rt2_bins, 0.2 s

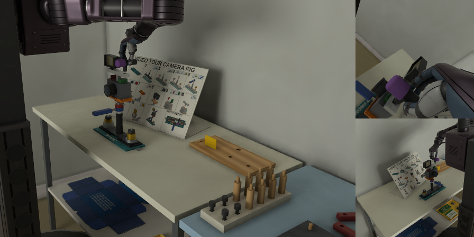R 345 -55 323, -2 8 -100, -6 99 8, 17, tips 13 25 104, 20 55 105, 5 55 105, -8 36 47, -18 35 43. Base. Camera -424 -1320 636, 59 73 -34, 79 -62 3

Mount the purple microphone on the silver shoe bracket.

0 128 128 124 128 128 128 246 128 128 128 128 128 128 128 128 128 128 128 128 128 128 128 128 128 128
